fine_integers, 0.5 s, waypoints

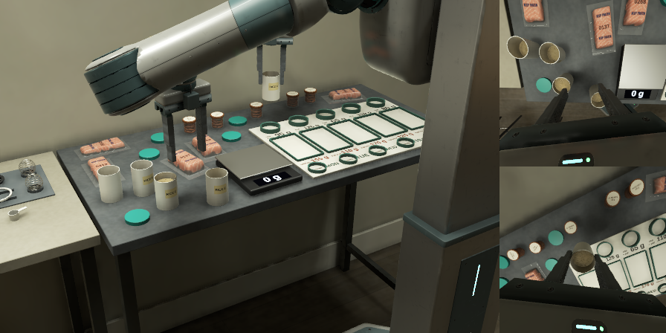R 655 26 152, 0 0 -100, -54 -84 0, 54. L 362 438 134, 0 0 -100, 17 -99 0, 76. Base. Camera -828 911 761, 78 -42 -47, -48 -88 -1
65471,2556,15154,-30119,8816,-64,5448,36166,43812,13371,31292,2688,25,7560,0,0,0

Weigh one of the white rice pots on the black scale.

49519,15728,14985,-31322,2390,27,4683,36173,43812,13390,31292,2689,32,7560,17,7,0
